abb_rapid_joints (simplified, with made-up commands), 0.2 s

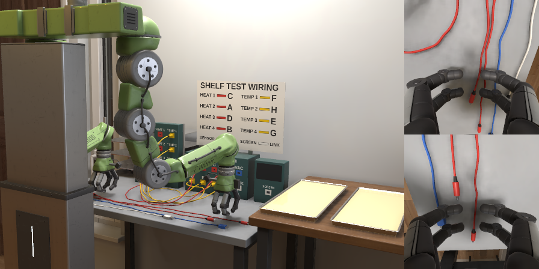R joints 26 -6 15 99 128 137 103, 391 -352 828, 0 0 -100, 100 -2 0, 27, tips 19 -21 131, 18 22 131, -18 22 130, -18 -21 130. L joints 6 -24 42 85 134 129 128, 400 230 827, 0 0 -100, -100 1 0, 27, tips 18 22 130, 18 -22 130, -18 -22 131, -18 22 131. Torso joints 764. Base. Camera -1042 -1033 1351, 87 47 -14, 48 -88 1
T_ROB_R: MoveAbsJ [26.4,-6.4,15.4,98.5,128.4,136.7,103.1], v10, fine, tool0;
T_ROB_R: g_MoveTo 27.0;
T_ROB_R: Set_thumb [18.7,-21.5,130.5];
T_ROB_R: Set_index [18.4,21.6,130.6];
T_ROB_R: Set_middle [-18.4,21.5,130.4];
T_ROB_R: Set_ring [-18.4,-21.5,130.5];
T_ROB_L: MoveAbsJ [5.6,-24.5,41.9,85.3,133.6,128.7,127.6], v10, fine, tool0;
T_ROB_L: g_MoveTo 27.3;
T_ROB_L: Set_thumb [18.5,21.5,130.5];
T_ROB_L: Set_index [18.4,-21.8,130.5];
T_ROB_L: Set_middle [-18.4,-21.8,130.7];
T_ROB_L: Set_ring [-18.4,21.7,130.6];
Set_torso [763.7];
Set_base [0.0,0.0,0.0];

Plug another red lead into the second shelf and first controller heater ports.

T_ROB_R: MoveAbsJ [27.2,-5.7,15.0,97.8,128.8,136.1,103.2], v20, fine, tool0;
T_ROB_R: g_MoveTo 26.0;
T_ROB_R: Set_thumb [18.7,-20.0,130.5];
T_ROB_R: Set_index [18.4,20.1,130.6];
T_ROB_R: Set_middle [-18.4,20.1,130.4];
T_ROB_R: Set_ring [-18.4,-20.0,130.4];
T_ROB_L: MoveAbsJ [6.5,-24.3,42.2,84.3,133.4,129.0,124.9], v20, fine, tool0;
T_ROB_L: g_MoveTo 26.3;
T_ROB_L: Set_thumb [18.5,20.1,130.5];
T_ROB_L: Set_index [18.4,-20.3,130.4];
T_ROB_L: Set_middle [-18.4,-21.0,130.6];
T_ROB_L: Set_ring [-18.4,20.3,130.6];
Set_base [0.1,0.0,0.0];
